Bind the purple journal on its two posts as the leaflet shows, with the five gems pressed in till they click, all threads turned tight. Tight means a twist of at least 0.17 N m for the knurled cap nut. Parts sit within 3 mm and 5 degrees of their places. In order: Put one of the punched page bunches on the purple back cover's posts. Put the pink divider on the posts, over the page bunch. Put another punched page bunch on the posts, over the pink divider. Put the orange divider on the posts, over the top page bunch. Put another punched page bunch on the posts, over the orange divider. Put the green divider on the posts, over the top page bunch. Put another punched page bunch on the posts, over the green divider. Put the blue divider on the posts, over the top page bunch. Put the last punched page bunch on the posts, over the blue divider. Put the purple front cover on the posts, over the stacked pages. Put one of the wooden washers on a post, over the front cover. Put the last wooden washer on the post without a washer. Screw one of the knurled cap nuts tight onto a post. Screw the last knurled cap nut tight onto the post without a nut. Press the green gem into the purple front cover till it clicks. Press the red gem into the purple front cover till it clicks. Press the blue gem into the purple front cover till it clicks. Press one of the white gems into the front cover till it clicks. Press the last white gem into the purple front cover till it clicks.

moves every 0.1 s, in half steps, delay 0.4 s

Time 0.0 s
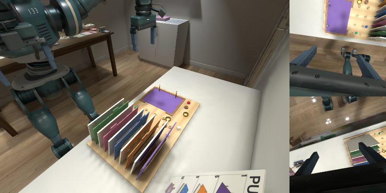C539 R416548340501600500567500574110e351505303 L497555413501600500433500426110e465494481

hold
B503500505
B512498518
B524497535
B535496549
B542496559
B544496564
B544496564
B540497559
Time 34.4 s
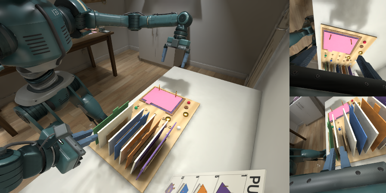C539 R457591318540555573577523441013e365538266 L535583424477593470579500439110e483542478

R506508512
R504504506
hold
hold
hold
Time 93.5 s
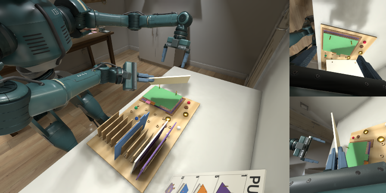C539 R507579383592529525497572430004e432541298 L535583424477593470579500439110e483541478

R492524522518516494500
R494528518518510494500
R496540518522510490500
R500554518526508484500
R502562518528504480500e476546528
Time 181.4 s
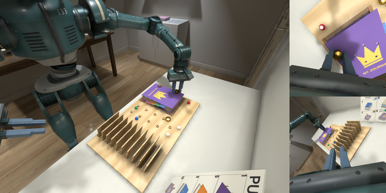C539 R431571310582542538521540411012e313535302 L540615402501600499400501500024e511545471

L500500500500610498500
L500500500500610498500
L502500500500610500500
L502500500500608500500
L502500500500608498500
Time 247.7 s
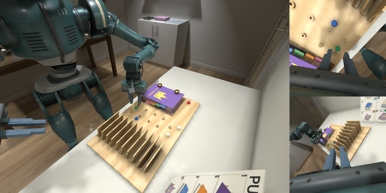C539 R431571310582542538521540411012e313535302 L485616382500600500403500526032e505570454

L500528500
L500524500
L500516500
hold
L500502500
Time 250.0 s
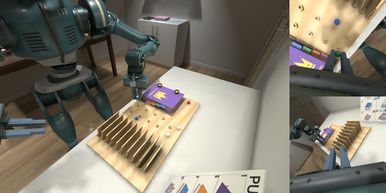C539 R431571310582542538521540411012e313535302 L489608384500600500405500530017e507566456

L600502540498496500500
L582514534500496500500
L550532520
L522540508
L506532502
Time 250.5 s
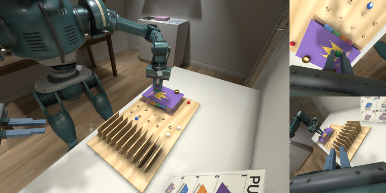C539 R431571310582542538521540411012e313535302 L516605395499600499404500527017e508555470

L500518500
hold
hold
hold
L500502500
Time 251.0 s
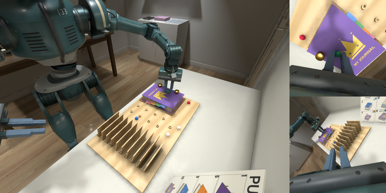C539 R431571310582542538521540411012e313535302 L528612400499600499403499526017e508554473

L500504500
L500506502500500498500
L500508502500498496500
L500508500
L500510500
L500512500
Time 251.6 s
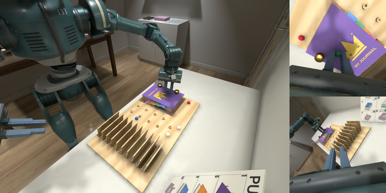C539 R431571310582542538521540411012e313535302 L528613400499600499403500526017e508554472

L500514500
L500518500
L500524500
L500524500
L500526500
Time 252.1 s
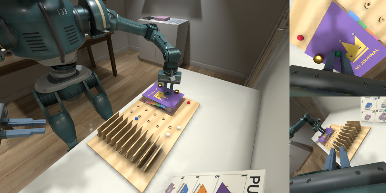C539 R431571310582542538521540411012e313535302 L528615400501600499403501525017e507555473

hold
hold
L500522500
L500518500
L500510500
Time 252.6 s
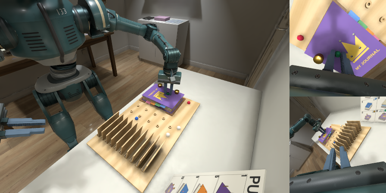C539 R430571310582542538522540411012e313535302 L528616400502600498403502525017e507555473

L500504500
L500500500
L500496500
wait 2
L500496500500500500510
L500496500500500500507
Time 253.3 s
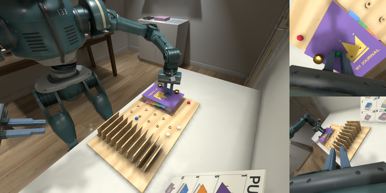C539 R431571310582542538521540411012e313535302 L528616400501600499403501525017e507555473

hold
hold
L500494500
L500482500
L512470496500496500500
L532458488500490502500
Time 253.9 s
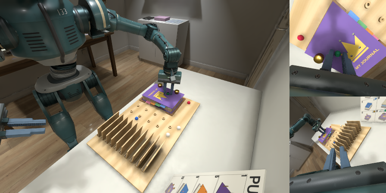C539 R431571310582542538521540411012e313535302 L528615400501600498403501525024e507555473

L558464478502482502500
L584484470502474500500
L596502466502472500500
L594510468502472500500
L570524476502478500500
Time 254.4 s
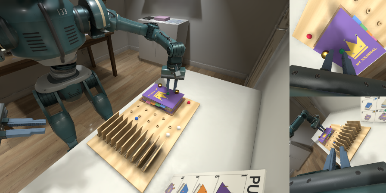C539 R431571310582542538521540411012e313535302 L534607398500600498402501520024e508554471

L536540488500488498500
L514544496
L504532500
L500518500
L498508500500500500500
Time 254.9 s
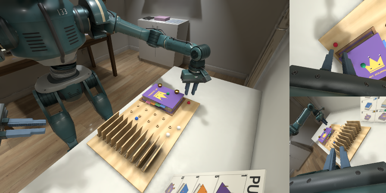C539 R431571310582542538521540411012e313535302 L555610390499600500400499496024e512558452

hold
hold
L500504500500496500500
L502508500500490500500
L502514500500484500500
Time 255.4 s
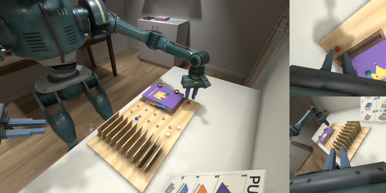C539 R431571310582542538521540411012e313535302 L556616390500600500400500496024e511560450

L502520502500480500500
L502524502500486500500
L502526500
L500522500
L500514500
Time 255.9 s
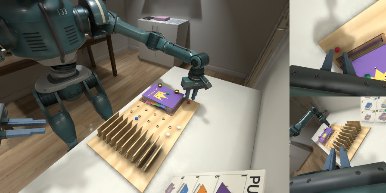C539 R431571310582542538521540411012e313535302 L556618390500600500401500487024e511561450

L500508500
L500506500
hold
L500500500
hold
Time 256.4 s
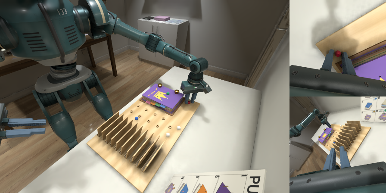C539 R431571310582542538521540411012e313535302 L557624390500600500402500483024e510563449

hold
L500500500500498500476
hold
hold
hold
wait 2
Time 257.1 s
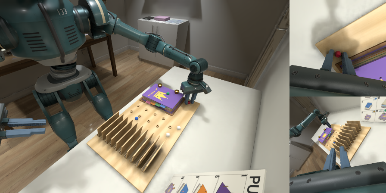C539 R431571310582542538521540411012e313535302 L557624390500600500402500482020e510563449

L500494500
L500484500
L500466500
L500446500
L488436500500496500500
L466434500500488500500
L440450500500480500500e500486538
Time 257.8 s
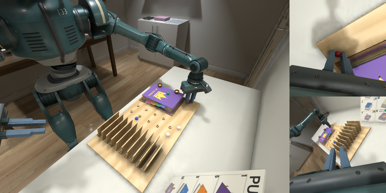C539 R431571310582542538521540411012e313535302 L557623390500600500402500482017e510563449

L418476502500472500500
L404496504500468500500
L400502504498466500500
L420512502498472502500
L452530502500482502500
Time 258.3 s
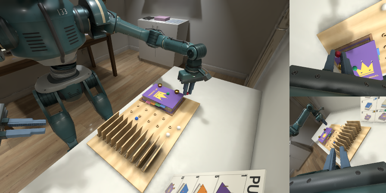C539 R431571310582542538521540411012e313535302 L549607390501600499404501473017e511558455

L480536502
L494528500
L498514500
L500506498
L500502498
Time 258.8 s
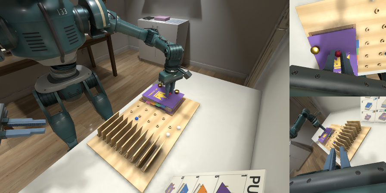C539 R431571310582542538521540411012e313535302 L528609391501600499414500450017e508561464

hold
hold
L500502500500498500500
L500504500
L500506500502500500500
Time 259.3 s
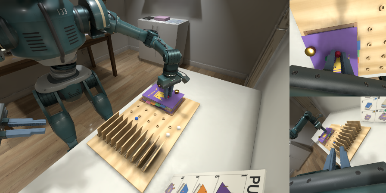C539 R431571310582542538521540411012e313535302 L527613391501600499414500449017e507562464

L502508500502500498500
L502512498
L500514500
L500516500
L500522500
L500524500
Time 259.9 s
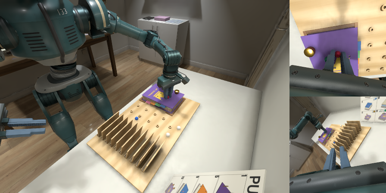C539 R431571310582542538521540411012e313535302 L527615391502600500414501448017e507563464

L500524500
hold
L500524500
hold
hold
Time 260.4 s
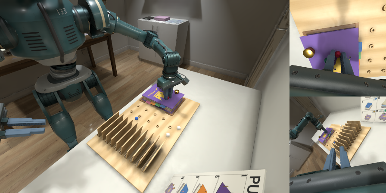C539 R430571310582542538522539411012e313534302 L527616391502600499414502448017e507563464

L500522500
L500518500
L500510500
L500504500
L500500498
L500496498
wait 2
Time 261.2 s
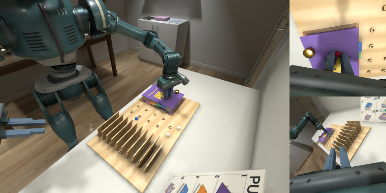C539 R431571310582542538521540411012e313535302 L527616391502600500414501448017e507563464

L500496498500500500510
L500496498500500500507
hold
hold
L500496502
L500484502
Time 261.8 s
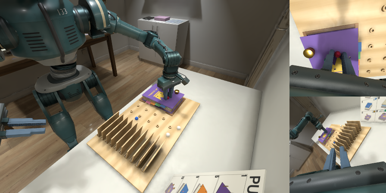C539 R431571310582542538521540411012e313535302 L527615391502600500414501448026e507563464

L496468496500504500500
L486450490500514500500
L468452478500536502500
L444476462500562502500
L428496452502576502500
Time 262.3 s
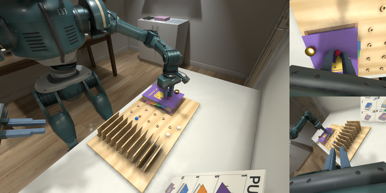C539 R431571310582542538521540411012e313535302 L527613391502600500414501449024e507562464

L426502450502582500500
L426500450500582502500
L424500450500582502500
L424500450500582502500
L426500450500582502500e500504440
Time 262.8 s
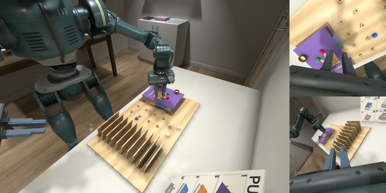C539 R431571310582542538521540411012e313535302 L513605382501600500400501497024e509562457

L432508454500574502500e504490444
L446524464500560502500e502492456
L464536476500540502500
L484542490498518500500
L496538498498504500500
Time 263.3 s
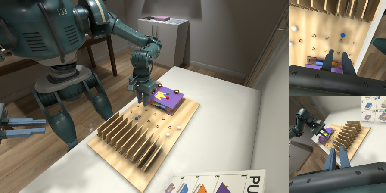C539 R431571310582542538521540411012e313535302 L493605368500600500427500569024e509566441

L500528502
L500516500
hold
hold
hold
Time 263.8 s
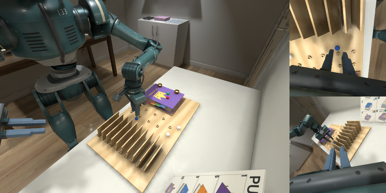C539 R431571310582542538521540411012e313535302 L486615364500600500447500585024e508567435

L502506500500498500500
L502512500500496500500
L502522500500496500500
L502528500
L500528500500498500500
L500522500
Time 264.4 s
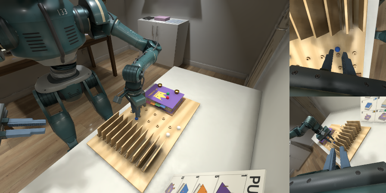C539 R431571310582542538521540411012e313535302 L486617364500600500446500584024e507568436

L500514500
L500508500
hold
hold
hold
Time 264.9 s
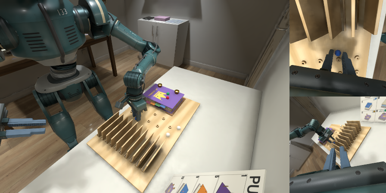C539 R431571310582542538521540411012e313535302 L487624364500600500444500583024e506570436

L500500500500500500476
hold
hold
hold
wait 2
L500494500
